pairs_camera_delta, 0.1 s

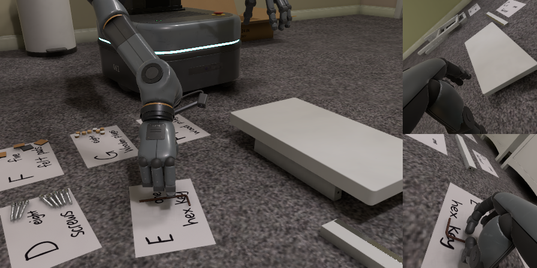R -63 111 684, 4 94 33, -2 33 -95, 0, tips 17 32 107, 24 52 109, 6 45 65, -13 42 58. L 163 -303 986, 1 91 42, -59 -33 73, 96, tips 17 13 122, 29 -106 123, 6 -107 125, -18 -107 121. Camera 403, -1 -91 -42

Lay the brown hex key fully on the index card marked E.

R: position x=+0 y=-34 z=-16 rotation rx=+0.0 ry=-0.1 rz=+0.0 grip=+17 thumb thumb_x=+1 thumb_y=-13 thumb_z=+1 index index_x=+2 index_y=+17 index_z=+0 middle middle_x=+0 middle_y=+0 middle_z=+6 ring ring_x=+0 ring_y=-1 ring_z=+5 | L: position x=+0 y=+0 z=+0
